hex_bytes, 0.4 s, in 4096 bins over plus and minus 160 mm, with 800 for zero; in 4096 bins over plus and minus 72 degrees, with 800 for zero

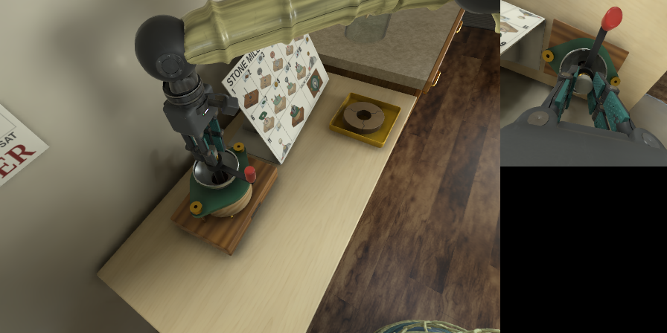R -138 438 357, 1 100 1, -42 1 -91, 27. Camera 675, -9 82 57, 99 12 0

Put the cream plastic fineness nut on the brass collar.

8058068387FD7F7CE1CF8
